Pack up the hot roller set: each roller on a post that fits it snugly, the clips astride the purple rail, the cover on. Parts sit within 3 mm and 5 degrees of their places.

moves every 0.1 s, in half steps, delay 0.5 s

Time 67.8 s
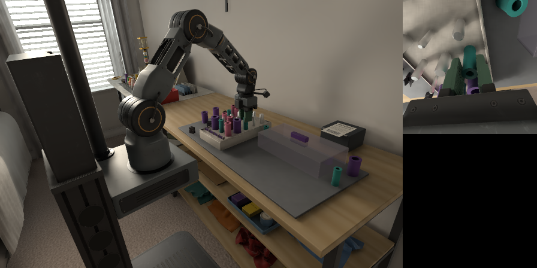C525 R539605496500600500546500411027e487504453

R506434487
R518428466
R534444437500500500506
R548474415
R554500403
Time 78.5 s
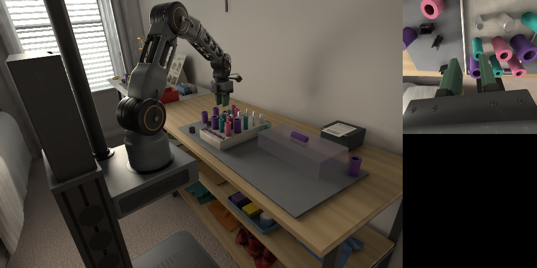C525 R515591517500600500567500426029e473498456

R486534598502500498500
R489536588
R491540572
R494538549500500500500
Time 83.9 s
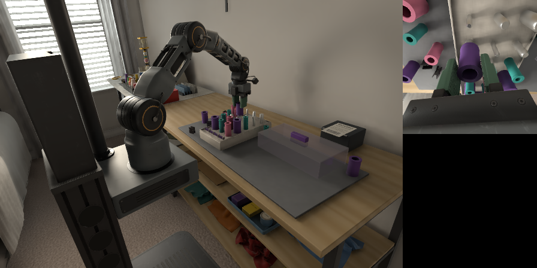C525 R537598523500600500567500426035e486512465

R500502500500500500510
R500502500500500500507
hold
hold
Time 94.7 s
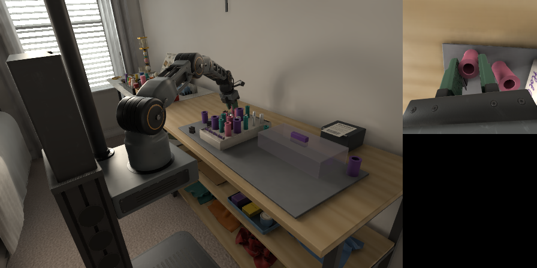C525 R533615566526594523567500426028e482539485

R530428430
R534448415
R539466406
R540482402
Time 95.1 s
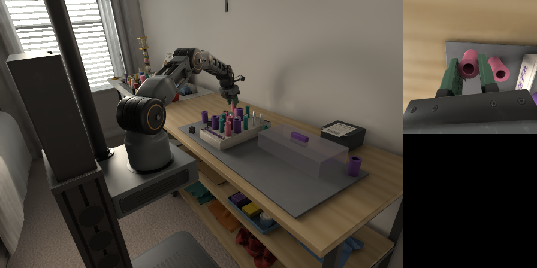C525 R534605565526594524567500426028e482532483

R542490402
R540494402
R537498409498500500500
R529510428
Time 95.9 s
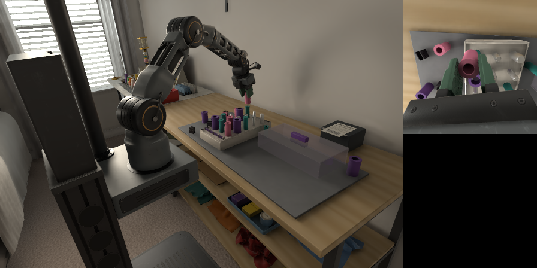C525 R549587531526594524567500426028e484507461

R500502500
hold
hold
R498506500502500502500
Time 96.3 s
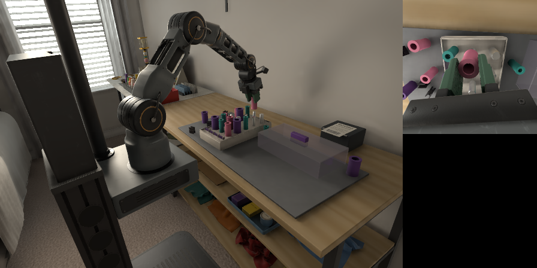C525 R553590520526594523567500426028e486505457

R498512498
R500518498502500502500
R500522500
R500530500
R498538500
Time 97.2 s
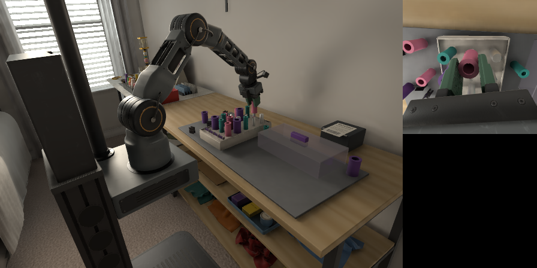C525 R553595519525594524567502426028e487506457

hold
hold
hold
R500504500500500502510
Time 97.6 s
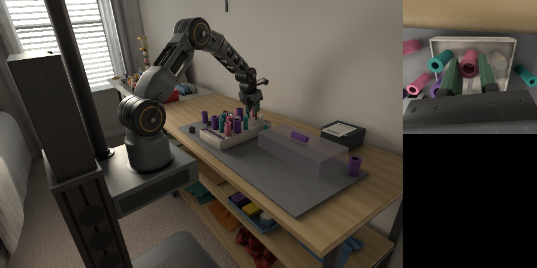C525 R553604519525594524567502426028e489510459

R500504500500500502507
hold
hold
R500502500
hold
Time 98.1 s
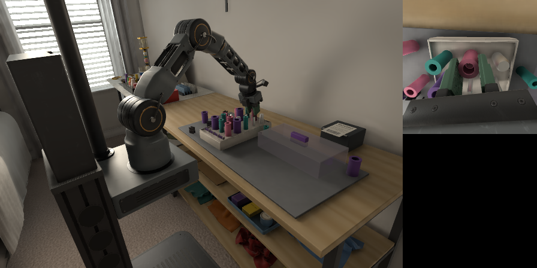C525 R553605519525594524567501426028e489510460

R500484500
R500462500
R499438504
R495422511498500500500
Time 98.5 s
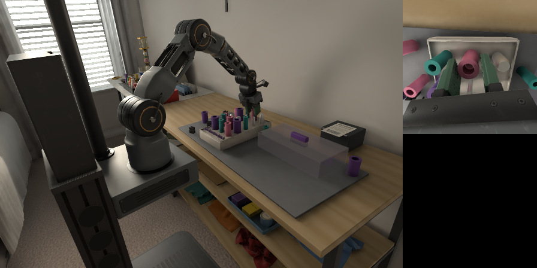C525 R553606519524594524567502426035e490511460

R486440530494500503506
R471480556491498507500
R461518575489500511500
R458534582489500511500
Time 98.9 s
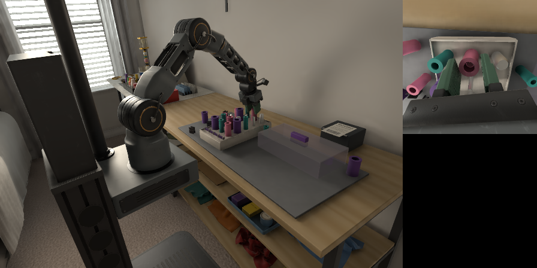C525 R553602519524594524567502426035e489509459

R458538580489500511500
R457540578489500511500
R462542569491500509500
R471542556493500507500
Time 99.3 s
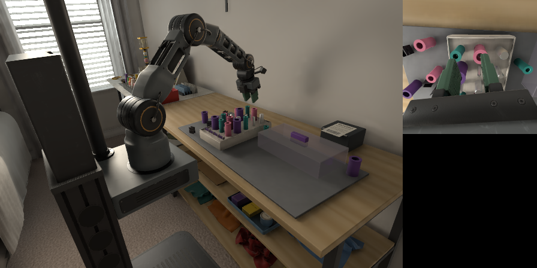C525 R550591525522595521567501426035e485507460

R480538537495500505500
R488530520
R495520509
hold
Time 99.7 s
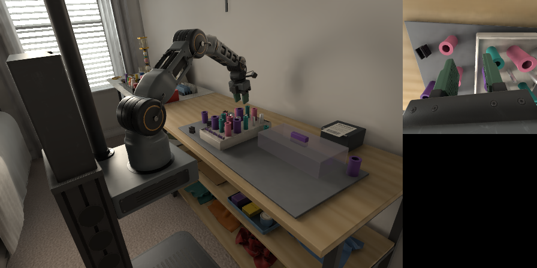C525 R541598542514598513567501426041e486520472

hold
hold
hold
hold
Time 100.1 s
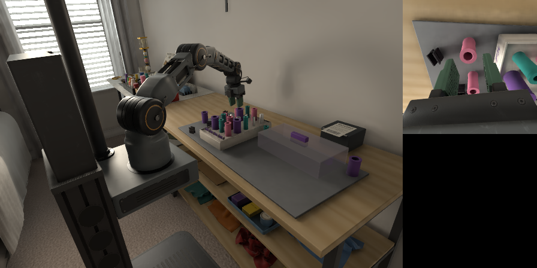C525 R536606551510599509567500426041e486530479

R502506500
R502516500
R502540498
R500554498
hold
R500504500500498500483
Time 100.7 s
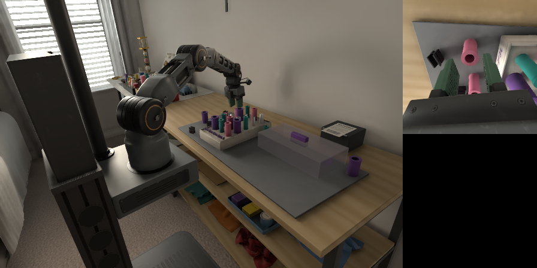C525 R536607551510599509567500426041e486531480

hold
R500498500
hold
hold
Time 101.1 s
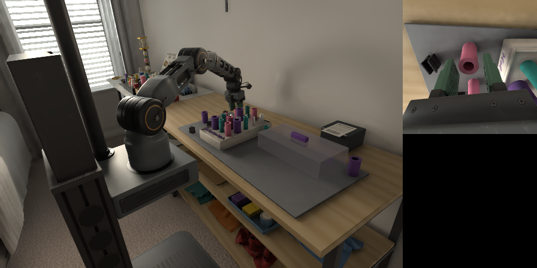C525 R536614551510599509567500426041e487535481

hold
hold
hold
R500500500500500500494
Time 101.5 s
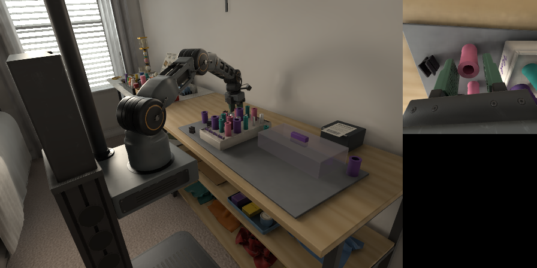C525 R536615551510599509568500426041e487535481

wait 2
R500472498
R501444496
R504414485500502500500
R507406473
R512406454500504500500
R516420434
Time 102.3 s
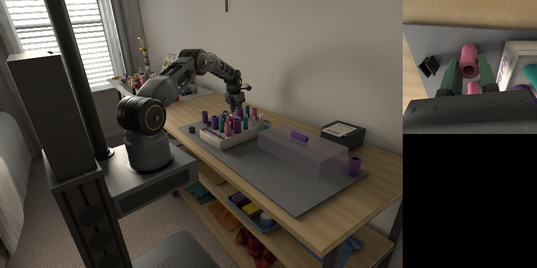C525 R536615551510599509568500426028e487535481

R520446415500504500500
R522468403500506502500
R525490396500506502500
R527502394498506500500
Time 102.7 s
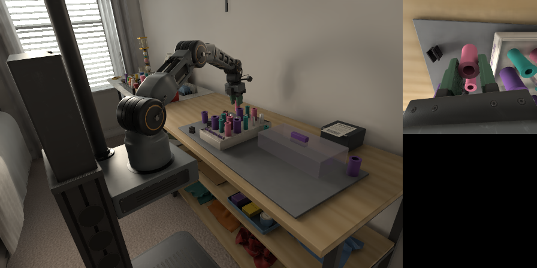C525 R537600548510599509567500426028e486526477

R525508396498506500500
R522508403500506500500
R518512419500504500500
R515516440
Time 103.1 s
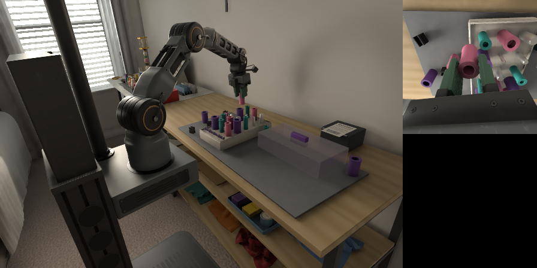C525 R541588532511599510565500424028e484511465

R508514467498502500500
R502510488
R500506498
hold
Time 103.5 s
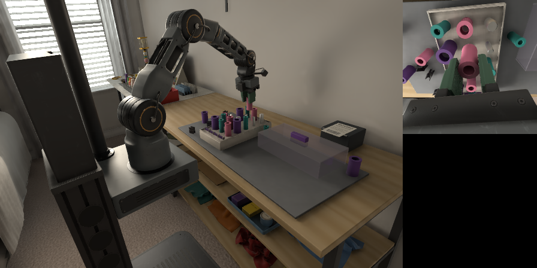C525 R546589510511599509561501421028e484503454

hold
hold
R502504500
R504510501
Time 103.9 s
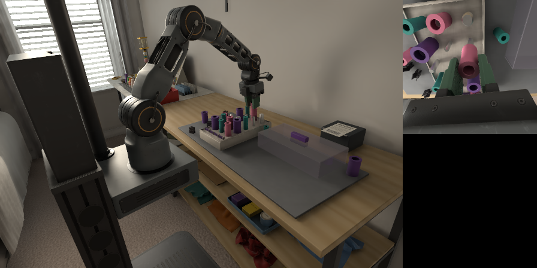C525 R548591502511599509560500420028e485501451

R502516502500500498500
R500520500
R500528498
R500538500
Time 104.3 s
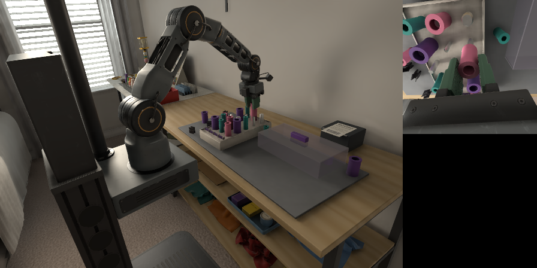C525 R548592502511599508560500420028e485502451

R500544500
R500542500
R500530500
R500516500
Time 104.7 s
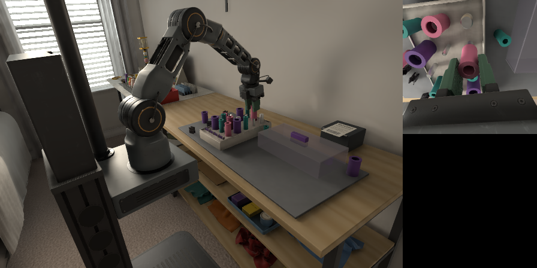C525 R549595502512599508560500420028e486503452

R500506500
R500502500
hold
hold
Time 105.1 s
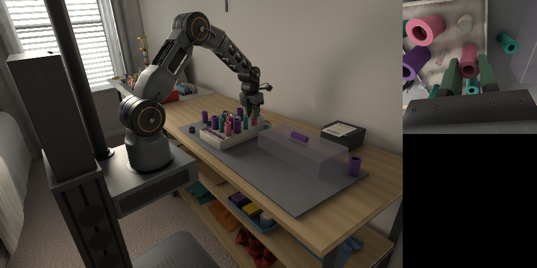C525 R549604502512599508560500420028e489506454

R500502500500500500510
R500502500500500500507
hold
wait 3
R500484500
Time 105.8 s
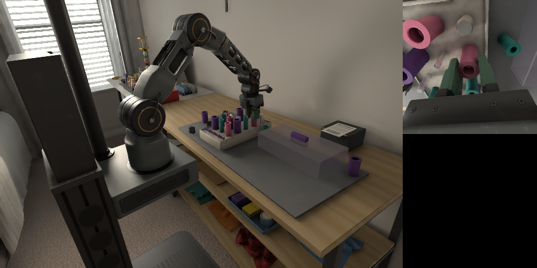C525 R549605502512599508560500420028e489507455

R500458500
R503432496
R511418489500502500500
R526430467500504500509
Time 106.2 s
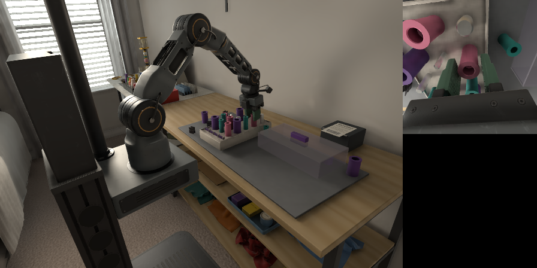C525 R549606502512599508560500420035e489507455

R545466438500508500500
R558498416502510498500
R561510410502510498500
R561512410502510498500
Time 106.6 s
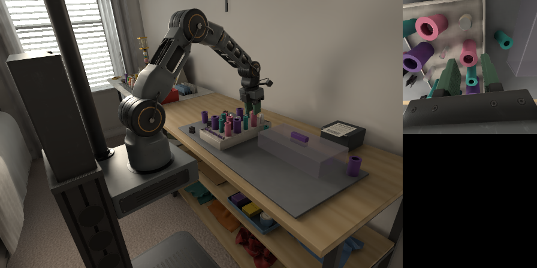C525 R549596501512599508560500420035e487504452

R562516412500510498500
R562518412500510498500
R562518412501510496500
R562518412501510496500
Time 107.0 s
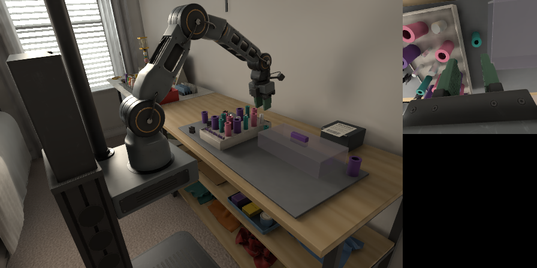C525 R559590488513599509556500417037e487501446

R562520412502510498500
R560520412500508498500
R560520412500508496500
R562518414501510496500
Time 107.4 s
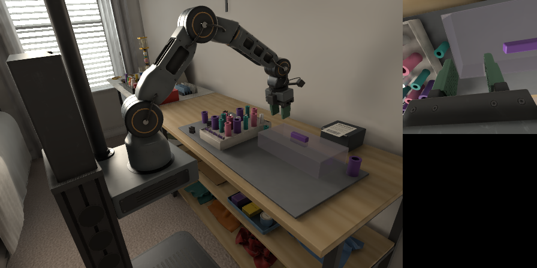C525 R572593469515599508550500413044e494503439

R562520414501512496500
R562520412500510496500
R560520412500510498500
R560520414502510498500
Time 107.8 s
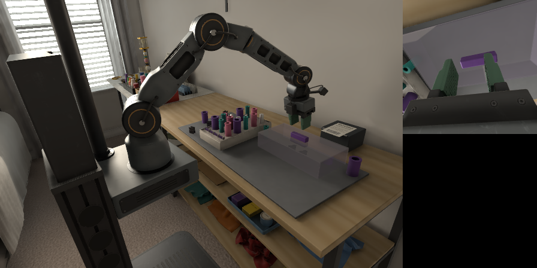C525 R585597451517598508544500410044e502508432

R560520416501510496500
R553516425500508496500
R541514440500506498500
R527510458500504498500
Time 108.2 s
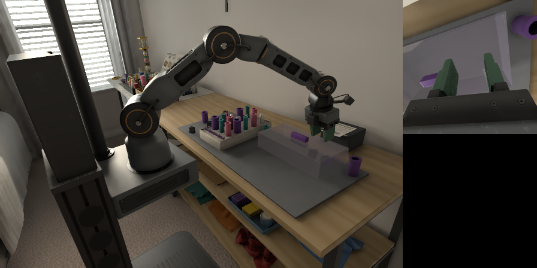C525 R598601433520598508537500407044e510516425

R517506478
R509500491500502498500
R502500498
hold
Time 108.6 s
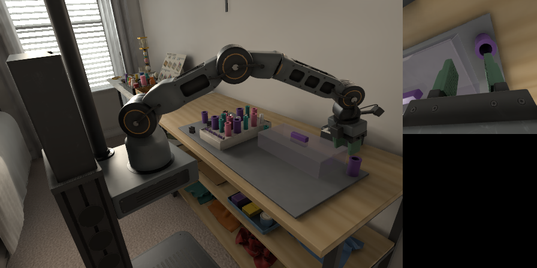C525 R609605416522597507531500405044e517529417

R500500500
hold
hold
R500506502
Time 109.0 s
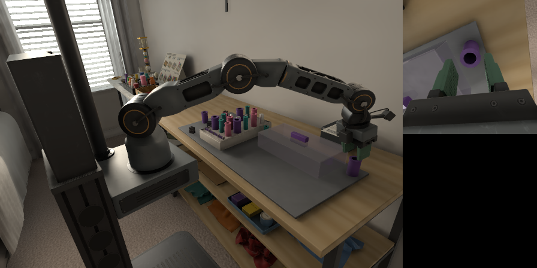C525 R613606412523597507530500404044e520535414

R500516502
R500538502
R500552500500500500487
R500542500
R500520500
hold
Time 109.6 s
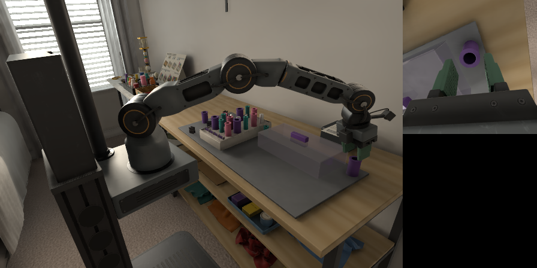C525 R613606412523597507529500404044e520535414

hold
hold
R500502500500500500494
hold
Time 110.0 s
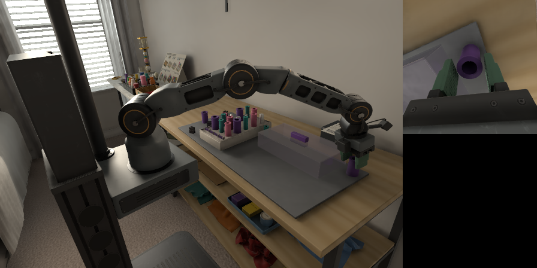C525 R613615412523597507529500404042e521539414

hold
R500474500
R500446502
R495416511500498500500
R487408524
R474414548500494500500
R462434569500492500500
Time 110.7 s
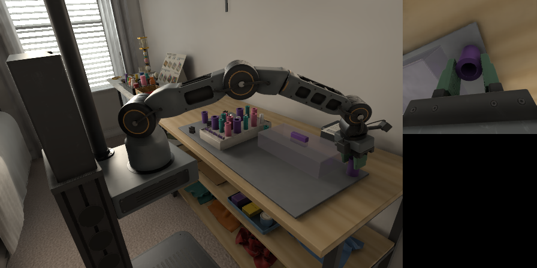C525 R613615412523597507529500404035e521539414

R454454586500490500500
R451470593500490502500
R449480595500490502500
R447488595500490500500
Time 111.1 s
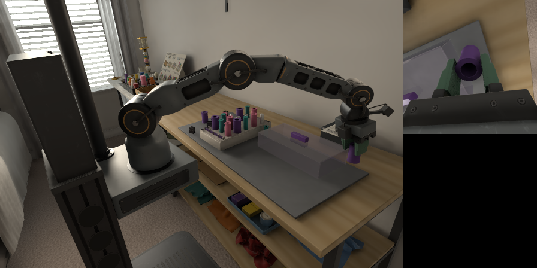C525 R611600414523597507530500405035e518531415

R447494595500490500500
R447498595500490500500
R447500595502490502500
R448502597502490502500
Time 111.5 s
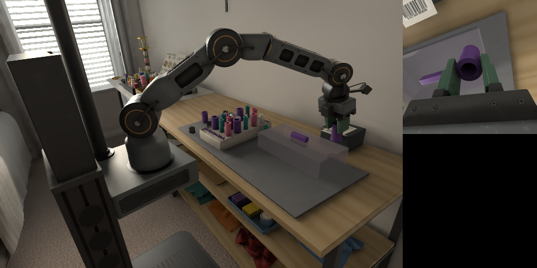C525 R602590431523597508536499407035e510517423

R448506597500490500500
R450506597500490500500
R447506595500490500500
R447506595500490500500
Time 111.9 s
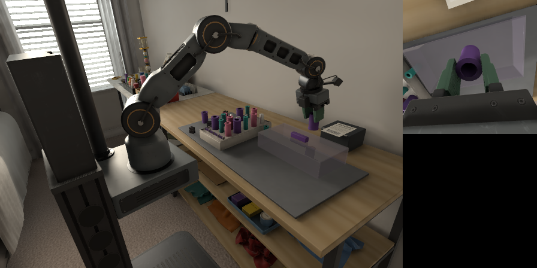C525 R591588451522597510543499410035e503509431

R447506595500490500500
R449506595502490502500
R449506593502490502500
R453506589500490500500
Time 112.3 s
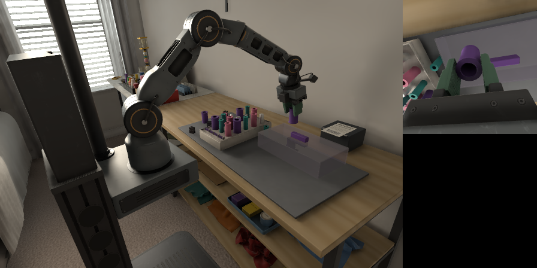C525 R580589471521597512549500413035e497506438

R459504574500492500500
R469502556502494500500
R482502534502496500500
R492500517
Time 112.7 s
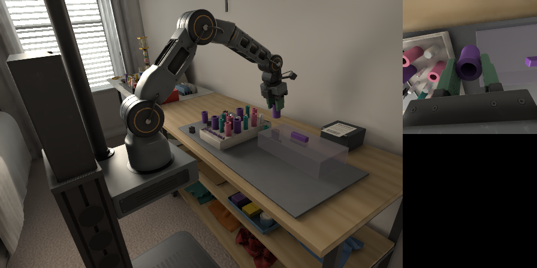C525 R569590491520597513555500417035e493505446

R497500506
hold
hold
hold
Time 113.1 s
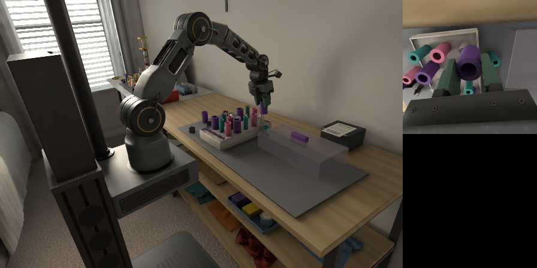C525 R560591506519597514560500420035e490506453

R504506500498500502500
R506510499
R504518500
R500520500
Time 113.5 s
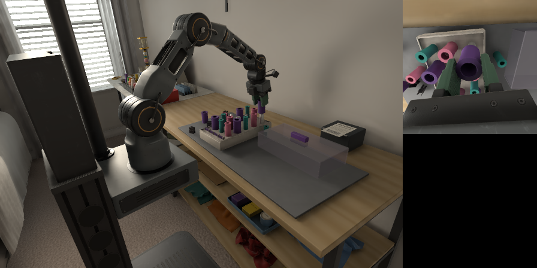C525 R559591509519597515561500420035e490506454

R500530500
R500538500
R500544498
R500540498
R500530498
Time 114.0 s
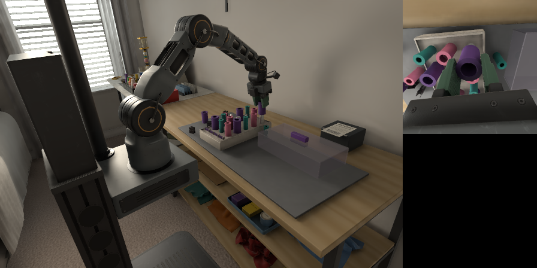C525 R560593509518597514561500420035e491508455

R500516500
R500506500
R500502500
hold
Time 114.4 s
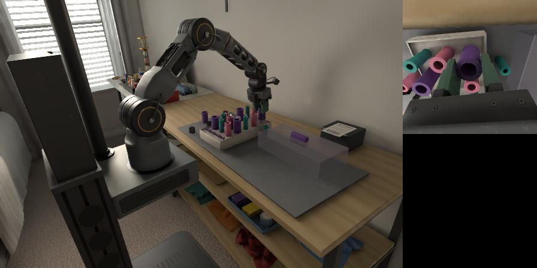C525 R560601509518597514561500420035e493511456

hold
R500502500500500500510
R500502500500500500507
hold
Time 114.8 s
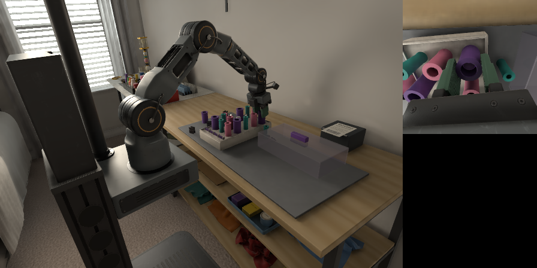C525 R560605509519597514561500420035e494512457

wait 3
R500488500
R500464500
R500440498
R501422494498500502500
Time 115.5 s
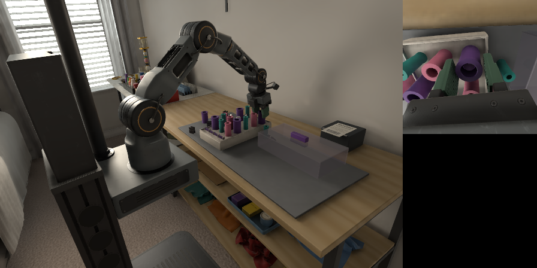C525 R560605509519597514561500420042e494512457

R503438473493504509489
R503478443488508516500
R503522425486510520500
R503548425486508520500
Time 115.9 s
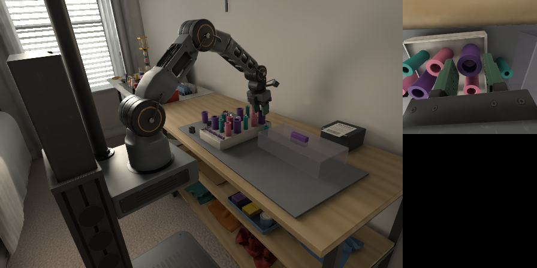C525 R560601509519597514561500420042e493511456

R500560437488508518500
R499560456490506513500
R499550474
R500536488
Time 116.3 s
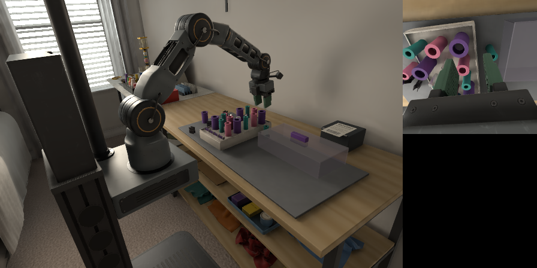C525 R560592501512599509558500418039e491507453

R501520496500500502500
R500508498
hold
hold
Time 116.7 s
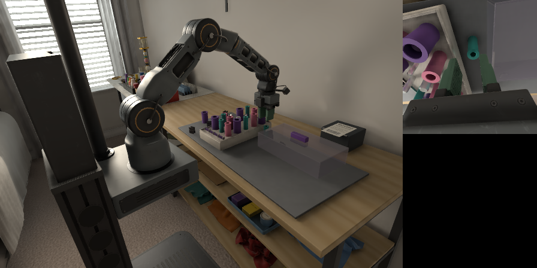C525 R560603489501600500554500416031e497511451

hold
R500508500498502498500
R500518500
R500540502
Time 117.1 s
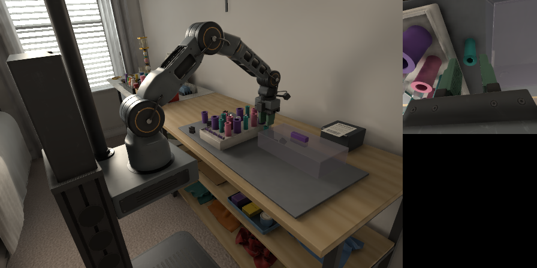C525 R560607488500600500554501416031e499513451

R502554500
hold
R500504500500500500487
R500490500
